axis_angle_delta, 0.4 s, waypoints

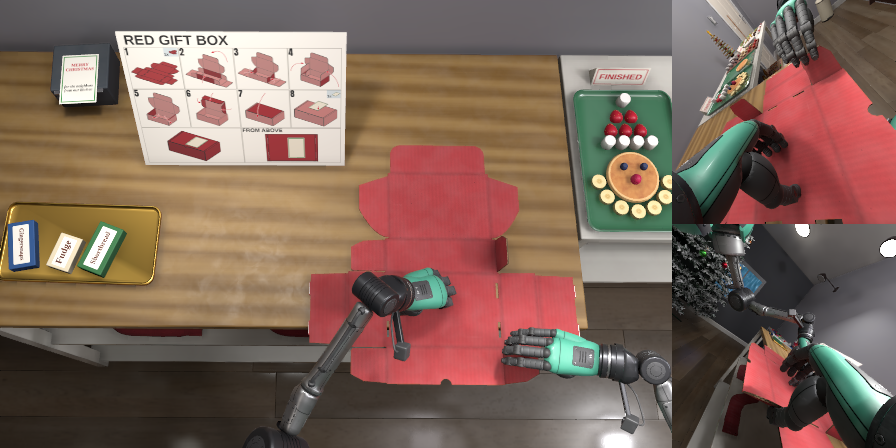R 397 -134 910, 14 62 -77, 13 76 64, 55, tips 15 12 125, 21 82 125, 4 83 125, -12 83 122, -28 85 109. L 512 34 877, 2 -1 -100, -22 97 -1, 57, tips 14 -10 124, 21 -82 126, 4 -83 125, -13 -83 121, -27 -85 109. Base. Camera 268 220 2164, 31 -2 -95, -4 -100 0

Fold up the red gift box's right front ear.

right position: 0.3 5.1 2.0; rotation: 0.83 0.55 0.02 0.2; gripper: 5.2; thumb: -0.1 0.4 0.0; middle: 0.0 0.0 0.0; ring: 0.0 -0.1 0.0; little: 0.0 0.0 0.0
left position: -0.1 -0.1 -1.2; rotation: -0.62 0.75 0.22 0.6; gripper: 4.2; thumb: 0.5 -0.9 0.0; index: 0.0 -0.1 0.0; middle: 0.0 0.0 0.0; ring: 0.1 0.0 0.0; little: 0.0 0.0 0.0
base: 0.0 0.0 0.0
